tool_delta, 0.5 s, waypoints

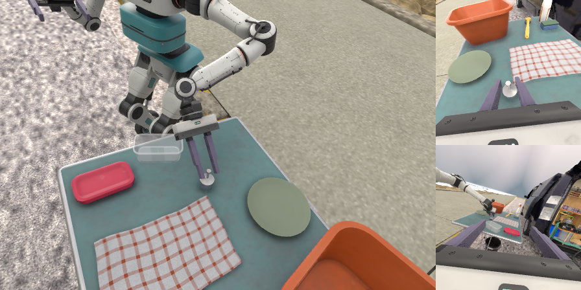R -461 420 887, 58 7 -81, -80 -12 -59, 128. L 62 627 442, 37 64 -68, -88 0 -48, 39. Camera 708, 11 74 66, 99 -14 0

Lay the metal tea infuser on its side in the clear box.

R500500500 L500500500500500500488
